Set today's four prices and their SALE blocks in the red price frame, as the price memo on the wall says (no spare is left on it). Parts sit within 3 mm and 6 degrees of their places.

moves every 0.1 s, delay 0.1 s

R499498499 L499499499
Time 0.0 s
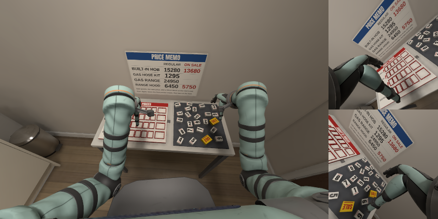C551 R558611339500600500493500600081t513490603i518589604m503590605e576619269 L470604328501600500507500400081t513510603i518411604m503410605e450618266 E496550

hold
Le493500503
hold
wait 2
B500500502
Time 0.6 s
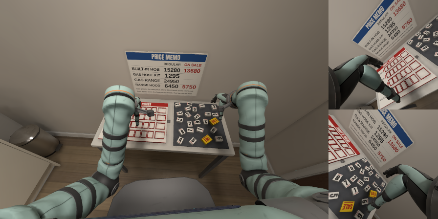C551 R558610339500600500493500600081t513490603i518589604m503590605e576619269 L470605328501600500507500400081t513510603i518411604m503410605e448618267 E496550

B501499510
B502498522
B503498534
B504497546
B505497556
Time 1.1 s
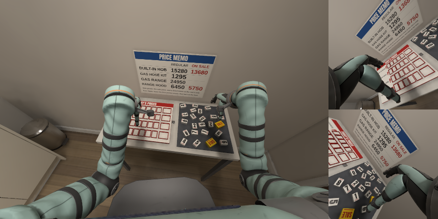C551 R558611340500600500493500600081t513490603i518589604m503590605e576619269 L470605328501600500507500400081t513510603i518411604m503410605e448618267 E496550

B505496564
B506496570
B506495574
B506495575
B506496574
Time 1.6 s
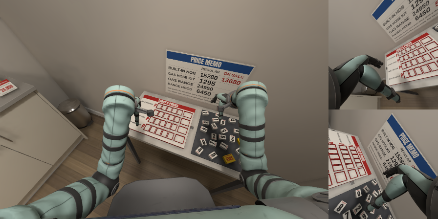C551 R558611339500600500493500600081t513490603i518589604m503590605e576619269 L470605328501600500507500400081t513510603i518411604m503410605e448618267 E496550

B506496570
B506496565
B505496557
B504497547
L500498498 B503498535
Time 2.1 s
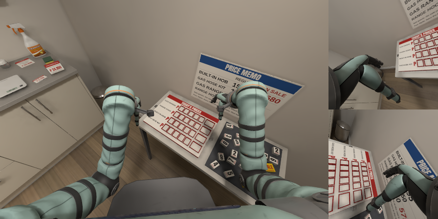C551 R558611339500600499493501600081t513490603i518589604m503590605e576619268 L470605328501600500507500400081t513510603i518411604m503410605e448618266 E496550

B502498524
B501499511
hold
hold
hold
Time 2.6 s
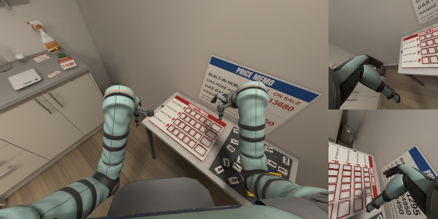C551 R558610339500600500493500600081t513490603i518589604m503590605e576619269 L470604328501600500507500400081t513510603i518411604m503410605e449618267 E496550

hold
R499502499e506502500 L499503499e492503504
R499510499e514507500 L499510499e484510508
R500518499e520513501 L499518500e482517510
R500524499e525515500 L500524500e486522507
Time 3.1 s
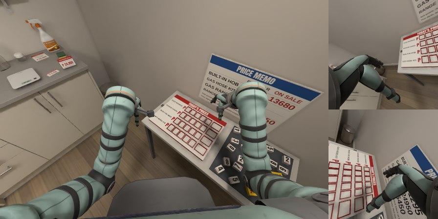C551 R559611339500600500493500600081t513490603i518589604m503590605e581618268 L470605327500600500507500400081t513510603i518411604m503410605e442618268 E496550

R499525500e527513500 L500525499e495524502
R499521499e525511502 L500521499e506524499
R500519498e526508503 L500519499e512524497
R500517499e529503505 L500518498e515524497
R499513499e533497508 L499514498e520522498
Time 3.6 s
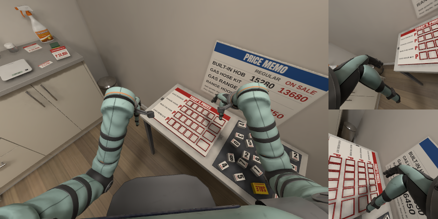C553 R559611335500600500493500600081t513490603i518589604m503590605e597610264 L471605323501600500507500400081t513510603i518411604m503410605e445619264 E496550

R499506499e535487509 L499507499e521516500
Re525483506 L499500499e512506501
R500497498 L499497498
hold
hold
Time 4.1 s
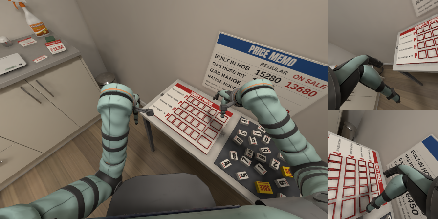C554 R559609333500600500493500600081t513490603i518589604m503590605e607601265 L471603322501600500507500400081t513510603i518411604m503410605e451618262 E496550

hold
R499499500 E492499
E469498
E436495
E405493
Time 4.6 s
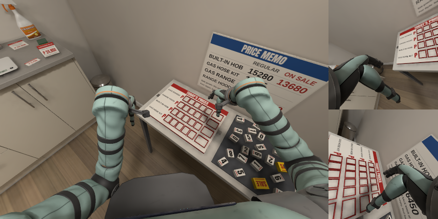C553 R547609339500600500482500598081t513490603i518589604m503590605e602601277 L461603318500600500518500402081t513510603i518411604m503410605e447618256 E490549

E385491
E381491
E396492
E426494
hold
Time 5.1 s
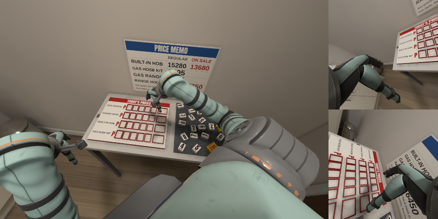C550 R480610348500600500432500573081t513490603i518589604m503590605e561603326 L420604283501600500568500427081t513510603i518411604m503410605e441620224 E457547

hold
hold
hold
hold
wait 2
R506494498500499500500t500505501i500495501m500494500
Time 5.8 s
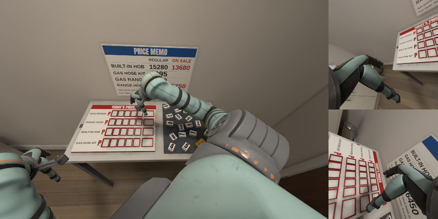C549 R473610346500600500427500569081t513490603i518589604m503590605e555603329 L416604278501600500573500431081t513510603i518411604m503410605e442620221 E453547

R515492497500497500500t500511501i500489501m500489500
R527501496500495500500i500488501m500488500
R538513494500493500500t500513500i500488500m500488500
R549521493500491500500t500508500i500494500m500493500e552510455
R558526492500490500500t500509500i500495500m500497500e555509441
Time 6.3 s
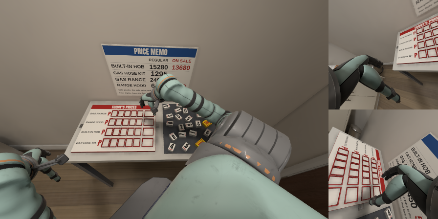C549 R490615344500600499420500560057t513504604i518573606m503574605e574604317 L417604278501600500573500431081t513510603i518411604m503410605e442620221 E453547

R561528491500489500500t500502500i500499500m500498500e552503435
R561528491501489499500t500504500i500499500e544497434
R562528492501489499500t501515498i500491499m500494499e535492437
R561528493500489499500t500501500i500499500m500498500e527488443
R559529493500489499500t500505500i500496500m500497500e519488451
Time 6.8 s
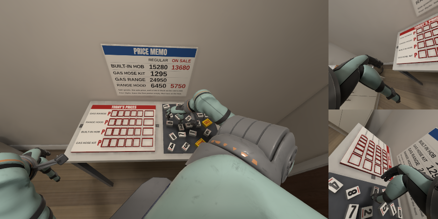C549 R524630341499600500409499542040t513516604i518567605m504570605e596602283 L416604279501600500573500431081t513510603i518411604m503410605e441620221 E453547

R556529493500489499500t499493500i500502500e513489461
R544526494500492499500i500501500m500499500
R531522496501494499500t500496500
R518514497501496499500
R508505498500498499500
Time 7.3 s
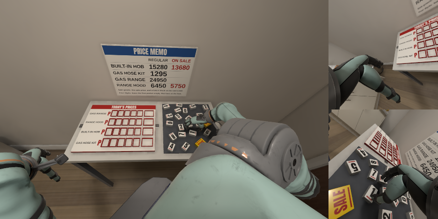C549 R545644339499600500405499530047t513509604i518569605m504569605e599598268 L416604279501600500573500431081t513510603i518411604m503410605e441620221 E453547

R503502499
hold
R499500499
hold
hold
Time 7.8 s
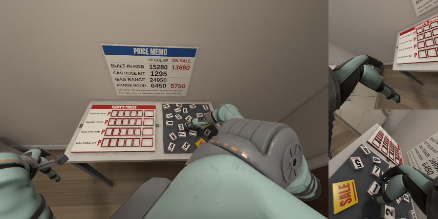C549 R546645338500600500404500529047t513509604i518569605m504569605e599599268 L416604279501600500573500431081t513510603i518411604m503410605e441620221 E453547

hold
hold
hold
R499497499
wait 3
R499505499
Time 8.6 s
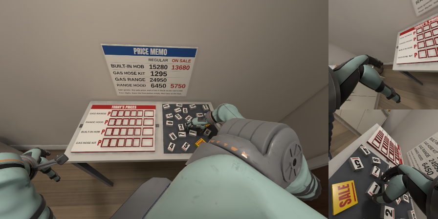C549 R546644338500600500404500529047t513509604i518569605m504569605e599598269 L416604279501600500573500431081t513510603i518411604m503410605e441620221 E453547

R498511500
R498513500500499500500
R499514500t500501500
R500511499t500505500i500497500m500499500e493508497
R500506499t500503500i500498500m500498500
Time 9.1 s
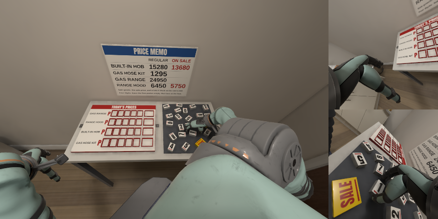C549 R546652339500600500404500528046t513510604i518569605m504569605e596602268 L416604278501600500573500431081t513510603i518411604m503410605e441620221 E453547

Rt500505500i500495500m500495500
Rt500504500i500495500m500495500
Rm500495500
Rt500509499i500494499
Rt501520496i500488498m500495499
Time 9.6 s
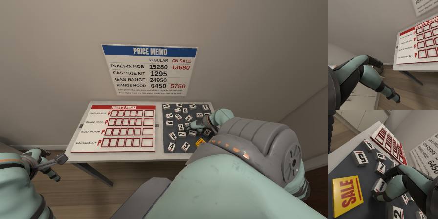C549 R546652339500600500404500528037t513514604i518564605m504564605e595603268 L416604279501600500573500431081t513510603i518411604m503410605e441620221 E453547

R500497499t502525494i499485497m500494498
R500490499t502520495i499488497
R499483499t502518496m500493498
R493478499500502500500t501514497i500490498m500495499
R485477499500505500500t501511498i500492499m500496499
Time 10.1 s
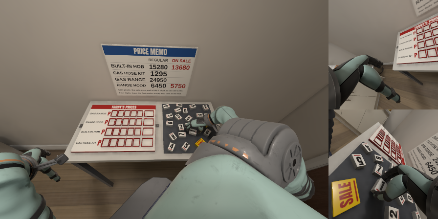C549 R544646339500600500404500529035t513516604i517564605m503564605e598600269 L416604279501600500573500431081t513510603i518411604m503410605e441620221 E453547

R473482499500508500500t500509498i500493499e495506505
R460487499500512500500t500508499i500494500m500497500e486516507
R447492499500516500500t500507499e476526511
R439495499500518500500e464534514
R436497499500519501500i500495499e452538513
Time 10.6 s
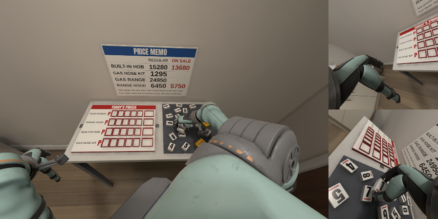C549 R521641339501600499415501552036t512515604i518564606m503564606e588610274 L416604279501600500573500431081t513510603i518411604m503410605e441620221 E453547

R435497499501519501500t501506499i500496499m500498499e442538511
R436498499501520500500t501505499i500497499e434535509
R436498499500520500500e435526512
R436497499500519501500t500508499i500495499e441516518
R436497499500519500500t500511498i500493499m500497499e448508526
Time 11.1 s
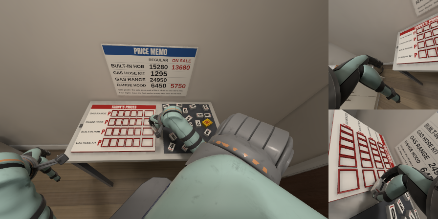C549 R486641339500600499439501580036t513515604i518564605m503564605e554626282 L416604279501600500573500431081t513510603i518411604m503410605e442620221 E453547

R437498498500519500500t501513498i500492499m500496499e450502533
R437498499501520501500t501513498e449496534
R437498499501520501500e445491532
R437498498500519501500t501512498e442485529
R439499498500518501500e442480527
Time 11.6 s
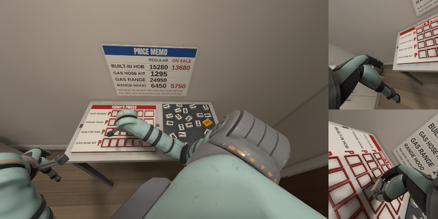C549 R450641338501600500472500596035t513516604i518564605m503564605e524623299 L416605278501600500573500431081t513510603i518411604m503410605e442620221 E453547

R443500499500517501500t501510498i500493499e445476523
R455503499500514501500e454479512
R469506499499510501500t501510499m500497500e467484503
R482507499499506501500i499494499
R493507499499503501500
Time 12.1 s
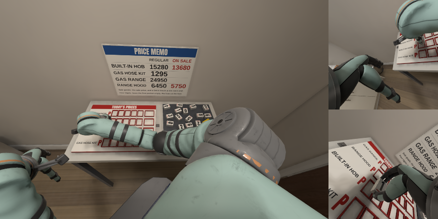C549 R428643338501600500495500600036t513515604i518564605m503564605e502614304 L417605278501600500573500431081t513510603i518411604m503410605e443620221 E453547

R498505500
R500503500t501508498
Rt500507499i500495499
Rt500506499m500498499
Rt500507499
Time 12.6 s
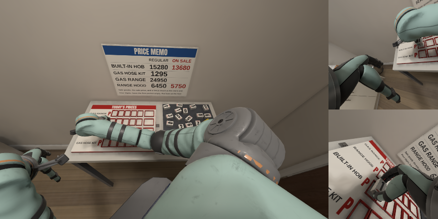C549 R427645338500600500496500600036t513515604i517564605m503564605e502613304 L417605278501600500573500431081t513510603i518411604m503410605e442620221 E453547

Rt500509499m500497499
Rt501510498i500494499
Rt501512498i500493499
R502499499
hold
Rt501511498
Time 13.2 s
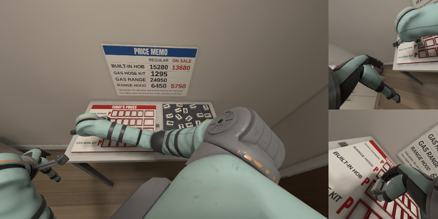C549 R428646338500600500496501600036t513516604i518564605m503564605e502614304 L417605278501600500573500431081t513510603i518411604m503410605e442620221 E453547

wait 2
R501502500
R501507501
R501509501
R501509500
R501507499
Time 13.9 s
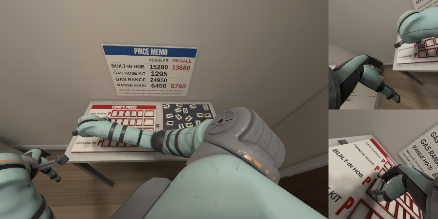C549 R428649339500600500496500600036t513516604i518564605m503564605e503614305 L417605278501600500573500431081t513510603i518411604m503410605e442620221 E453547

R501504499t500508499i500495500
Rt500503500i500498500m500499500
Rt500499500i500501500m500501500
Rt500499500m500501500
Rt499498500i500502500m500502500
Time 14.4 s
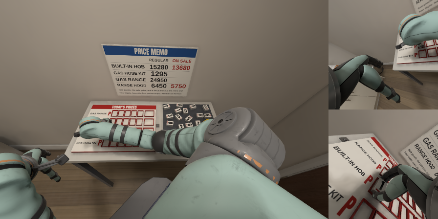C549 R428651339500600500496500600038t513514604i518565605m503565605e503614305 L417605278501600500573500431081t513510603i518411604m503410605e442620221 E453547

Rt499498500i500502500m500503500
R500498499t499496500i500504500m500504500
Rt500496500
hold
hold
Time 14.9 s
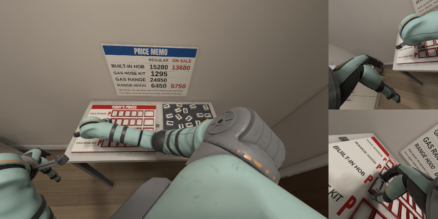C549 R428651339500600499496501600046t513510605i518569605m503569605e503614305 L417605278501600500573500431081t513510603i518411604m503410605e442620221 E453547

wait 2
R501497499
R501491499
R502484500
R507481501
R515481503t500504500i500497500m500497500
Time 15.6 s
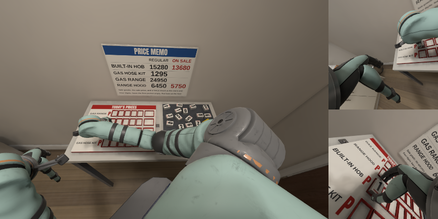C549 R429647339500600499496501600047t513509605i518569605m503569605e503614304 L417605278501600500573500431081t513510603i518411604m503410605e442620221 E453547

R528484506501499500500t500506500i500495500m500495500e521509504
R541489510t500505500e533512505
R553494513t500504500m500499500e545512507
R562496515t501512498i500492499m500496499e554511508
R566498515500499499500t500502500i500498500m500499500e558508505
